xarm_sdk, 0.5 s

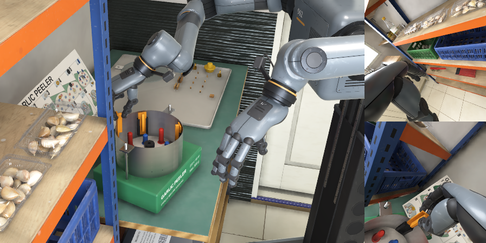R 643 4 243, 11 -1 -99, 98 14 10, 9, tips 16 35 123, 25 60 124, 6 60 125, -14 42 56. L 427 431 384, -1 -1 -100, -87 -50 1, 96, tips 17 13 122, 29 -106 123, 6 -107 125, -18 -107 121. Base. Camera 690 1153 958, -16 -83 -54, -98 17 3
right.set_servo_cartesian([643.0, 3.6, 242.5, 174.0, 1.7, 98.1])
right.set_gripper_position(76)
right.move_thumb(16.2, 34.8, 123.0)
right.move_index(24.7, 60.0, 124.0)
right.move_middle(5.6, 59.9, 124.6)
right.move_ring(-13.5, 42.4, 56.5)
left.set_servo_cartesian([427.5, 430.9, 383.9, 179.6, -0.1, -60.1])
left.set_gripper_position(850)
left.move_thumb(16.9, 12.6, 122.0)
left.move_index(29.1, -106.0, 123.5)
left.move_middle(5.6, -106.9, 124.6)
left.move_ring(-18.0, -107.0, 121.0)
base.move(0.0, 0.0, 0.0)

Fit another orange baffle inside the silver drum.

right.set_servo_cartesian([643.5, 3.3, 229.5, 174.0, 1.6, 98.0])
right.set_gripper_position(0)
right.move_thumb(21.2, 66.8, 108.0)
right.move_index(23.7, 43.0, 117.0)
right.move_middle(5.6, 40.9, 114.6)
right.move_ring(-13.3, 41.6, 56.9)
left.set_servo_cartesian([427.3, 430.8, 384.1, 179.6, -0.1, -60.2])
